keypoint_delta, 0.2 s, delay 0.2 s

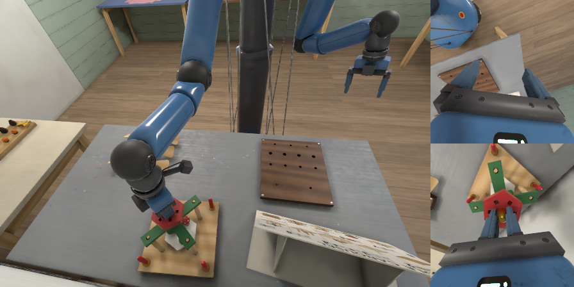R -173 506 215, 0 100 0, 64 0 -76, 20. L 522 488 644, 9 98 -17, 78 -18 -60, 94. Base. Camera 721, -6 76 65, 100 8 0

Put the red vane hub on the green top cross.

R500513500513501484487501515 L500500500 B500500500
